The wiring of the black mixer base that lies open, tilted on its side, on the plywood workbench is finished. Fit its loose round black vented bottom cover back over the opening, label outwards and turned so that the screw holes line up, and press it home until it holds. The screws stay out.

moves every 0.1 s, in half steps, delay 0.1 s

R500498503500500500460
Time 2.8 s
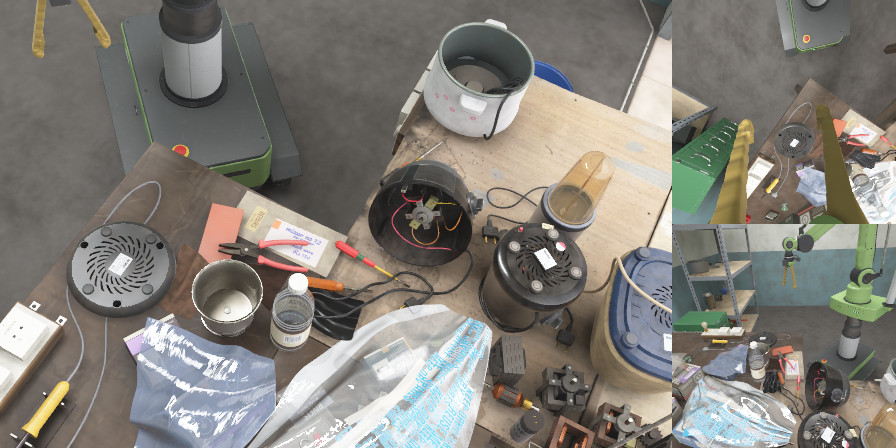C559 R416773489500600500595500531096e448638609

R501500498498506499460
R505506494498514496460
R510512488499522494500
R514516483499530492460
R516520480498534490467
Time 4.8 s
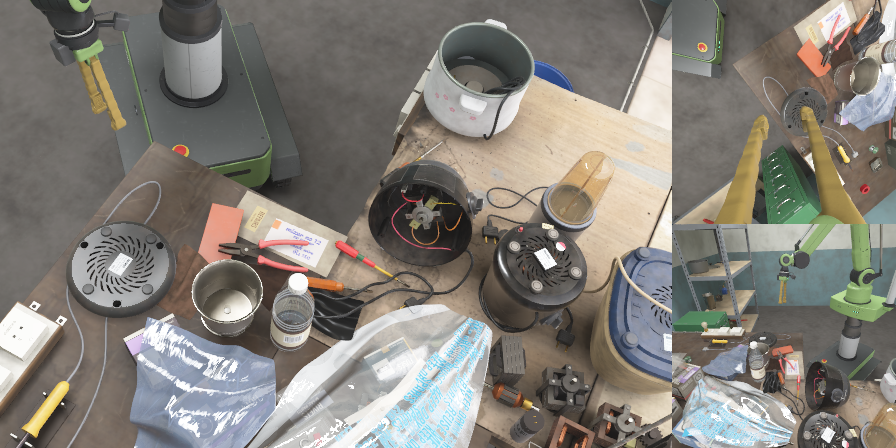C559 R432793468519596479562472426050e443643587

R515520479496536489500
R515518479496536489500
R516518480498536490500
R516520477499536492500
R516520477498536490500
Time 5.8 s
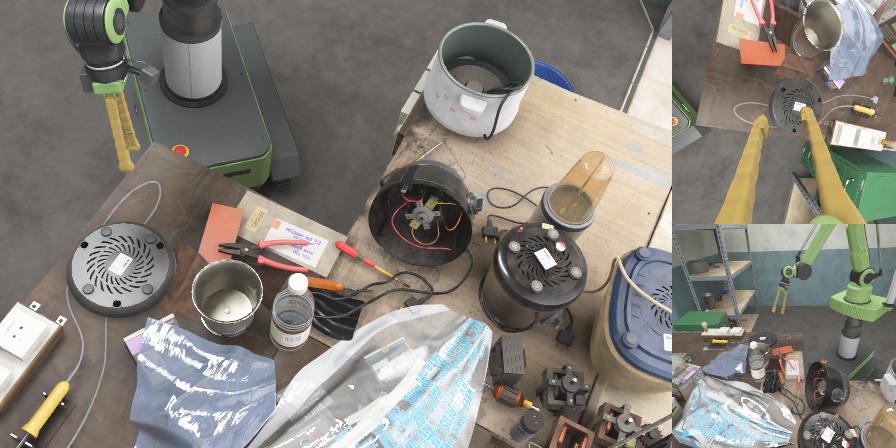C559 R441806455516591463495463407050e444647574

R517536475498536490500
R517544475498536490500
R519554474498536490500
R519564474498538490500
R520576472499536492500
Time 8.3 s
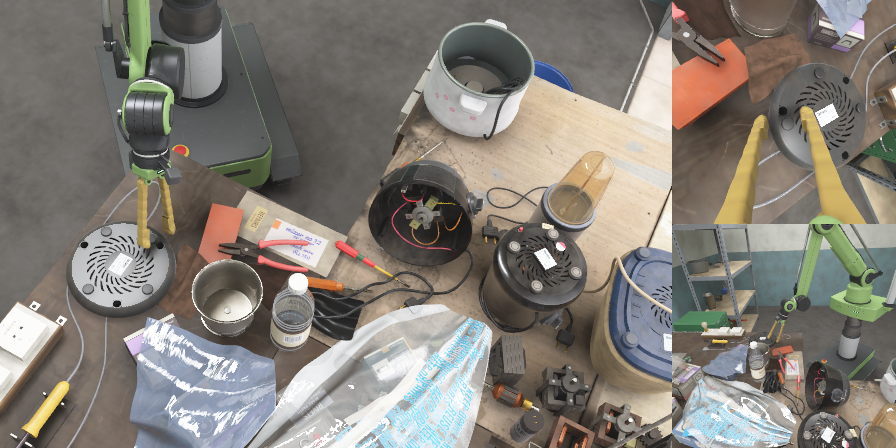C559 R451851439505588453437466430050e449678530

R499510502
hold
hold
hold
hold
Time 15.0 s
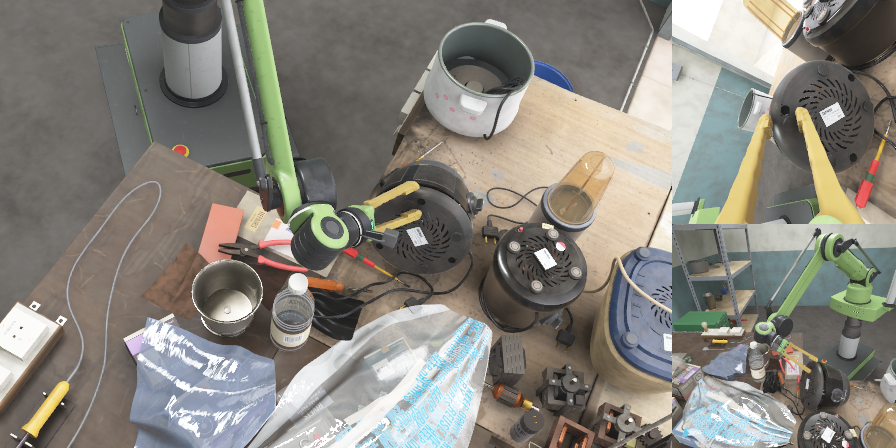C559 R573809445571538559520570432037e488706517

R502496507
R501500506500500500500
hold
R500498503
R500498503
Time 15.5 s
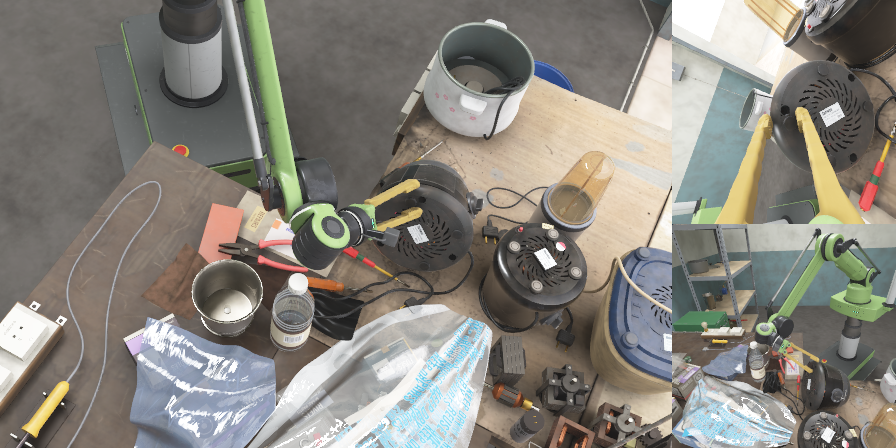C559 R574809446571537560520570432037e488706517

hold
R500496503
hold
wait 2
R500498503
hold
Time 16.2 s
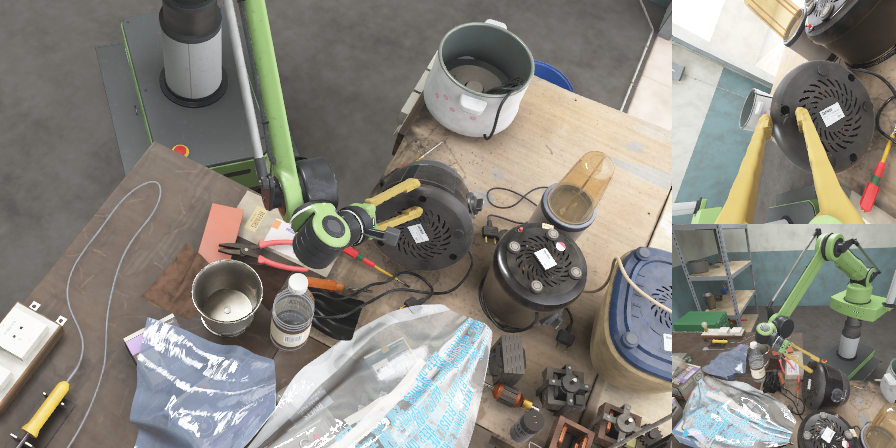C559 R574809447571537560520570432037e488705517

hold
hold
R500498503
hold
hold
R499496502
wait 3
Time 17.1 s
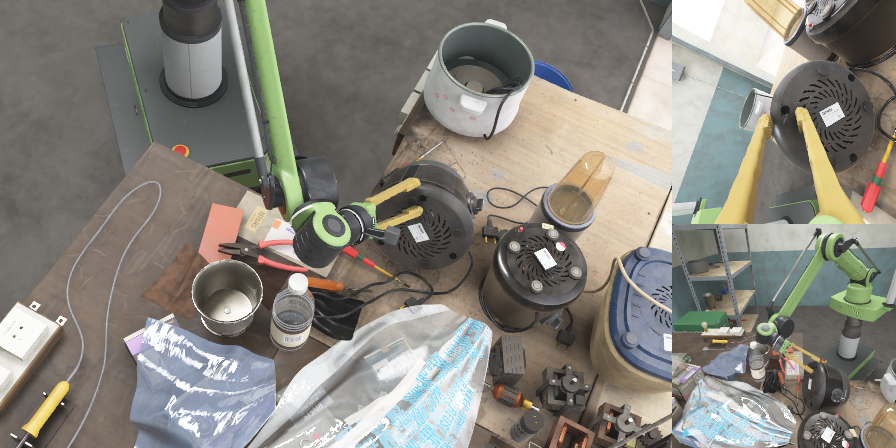C559 R574809447571537560520570432037e488705517

R499498502
R496500502
R496500502
R497498503
hold
R499498504
hold
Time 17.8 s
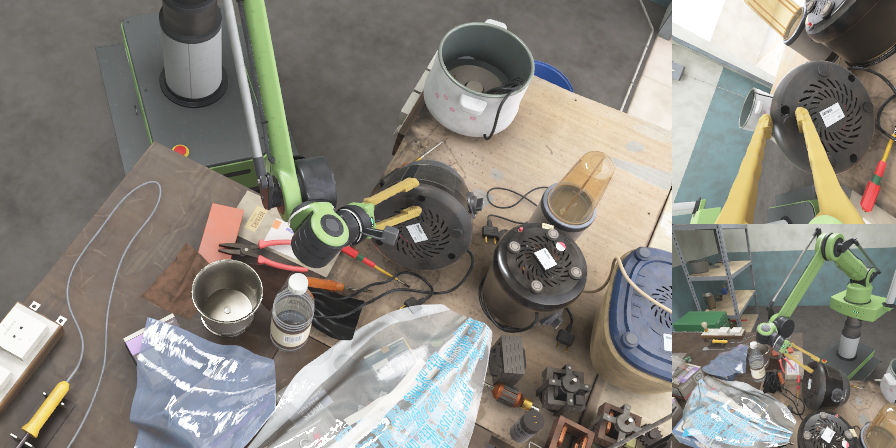C559 R574810447571537560520570432037e488705517

hold
R499498502
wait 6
R500498503502500501513
hold
hold
hold
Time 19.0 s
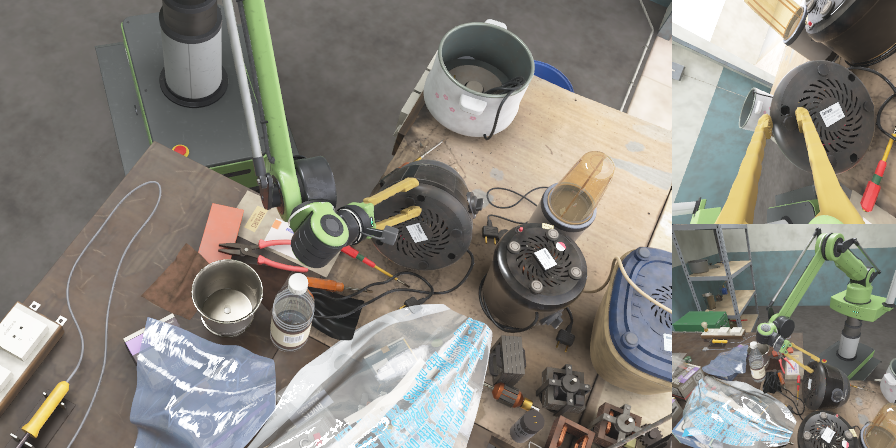C559 R573810448571537560520570432039e488705517

hold
hold
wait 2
R492490481496498505500
R486486460491496511500
R487496446488494518500
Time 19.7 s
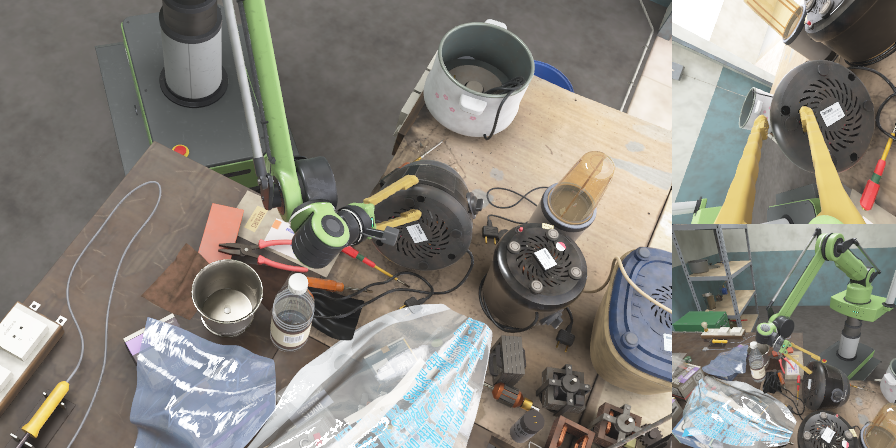C559 R573809446570539560520570432050e488705517

R497514438485492521500
R509544438484492523500
R523568446483492525500
R531576453481494523500
R528570463484494520500
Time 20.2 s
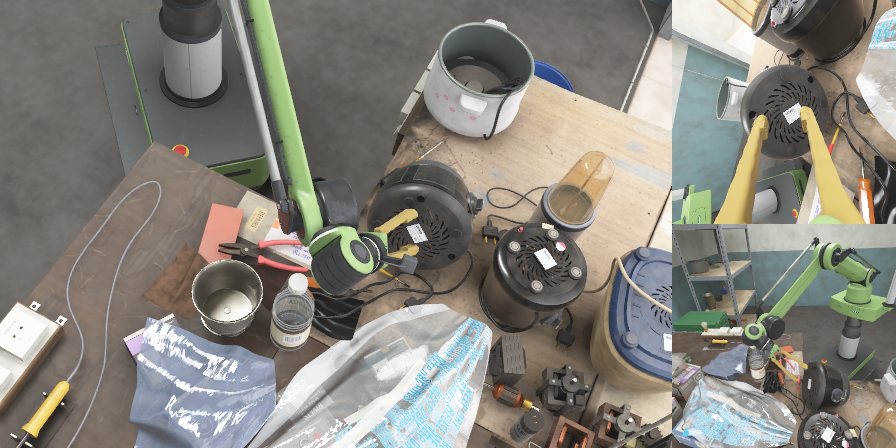C559 R574817430556559559512564424050e492717513

R520554485489496514500
R516540508
R511526522
R509524523
R508522525499500502500
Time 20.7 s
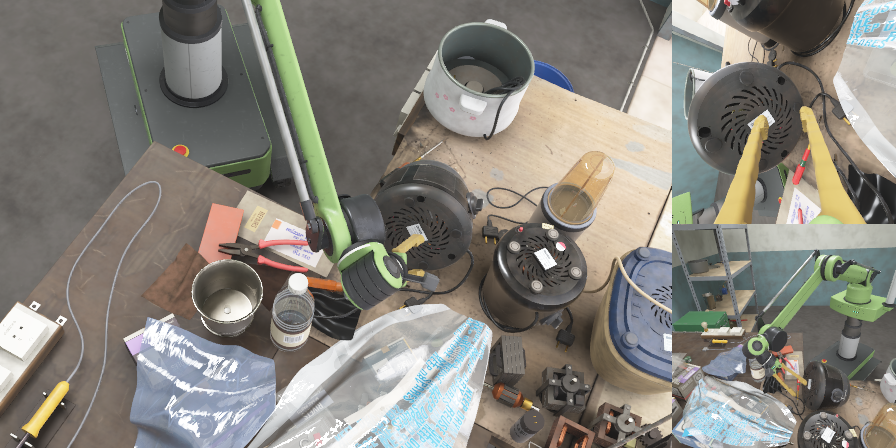C559 R579831428547569555508559420050e498727511

R507520523
R506512515
R507510511
R507510511
hold
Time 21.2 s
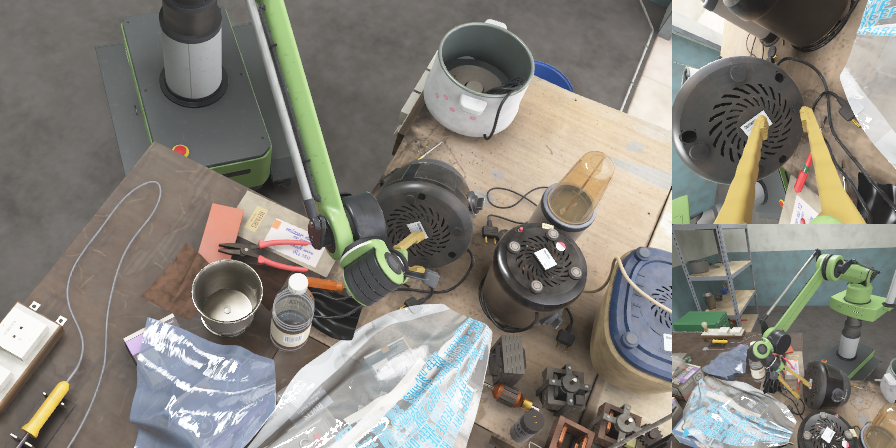C559 R580835431547569556508560420050e499727512

hold
hold
hold
R498498499
R498496496
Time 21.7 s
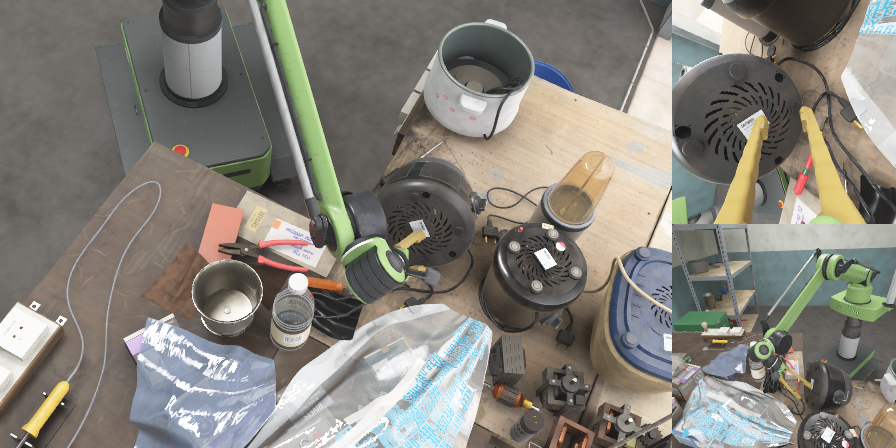C559 R581836432547569555508559420050e499726512

R498496496
hold
hold
R494492488
R491486477
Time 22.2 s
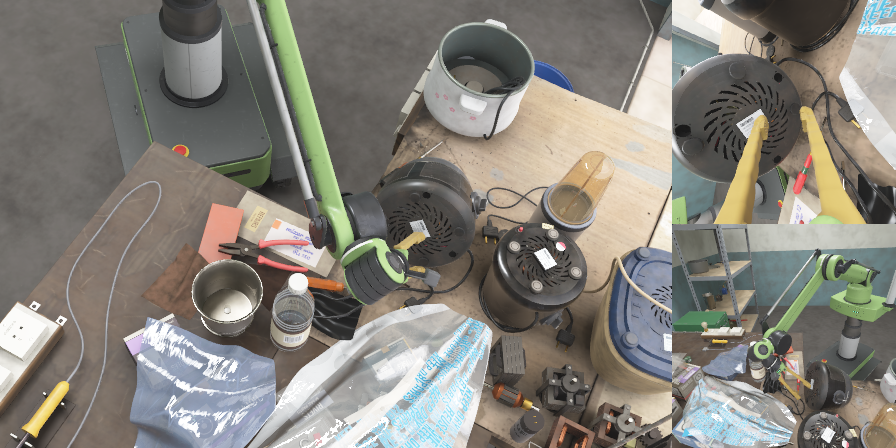C559 R580836431547569555507559420050e499727512

R492468475
R494448482
R494426485494500501500
R494412488490500502500
R496406492489500504500
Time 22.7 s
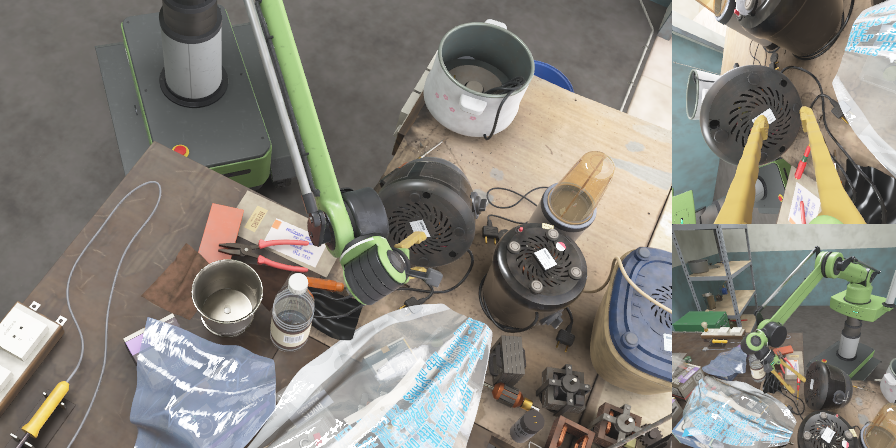C559 R578823425546571553507557418050e497724512

R496408492489500504500
R498410493489500504500
R497418495490500502500
R498436496492502501500
R498456499494502501500
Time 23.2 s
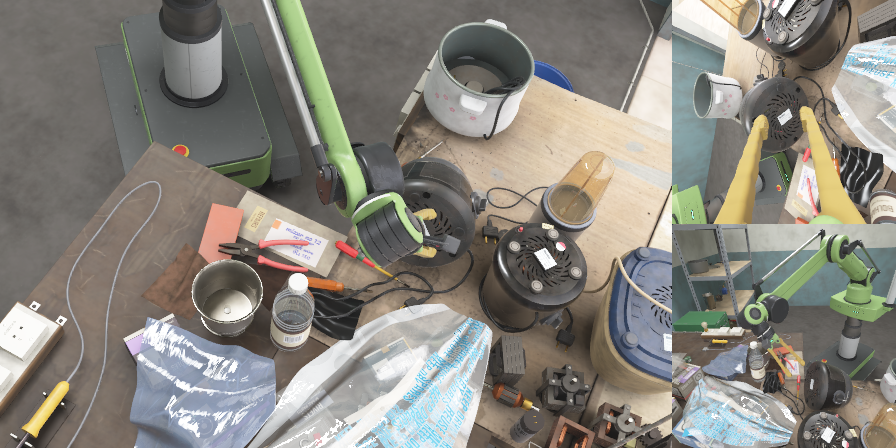C559 R577800423543577546505549413050e495707519

R500474500497500500500
hold
hold
R500498503
hold
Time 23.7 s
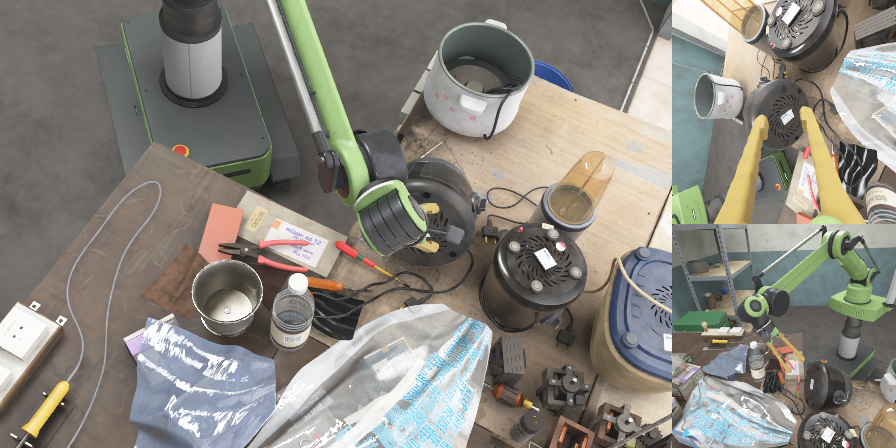C559 R577796423543578545505547412050e494703521

hold
hold
hold
hold
hold
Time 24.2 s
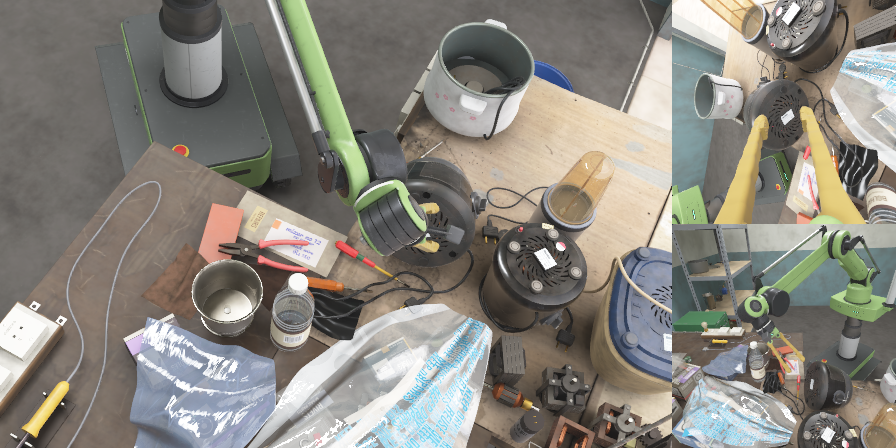C559 R577796423543578545505548412050e494703521

done
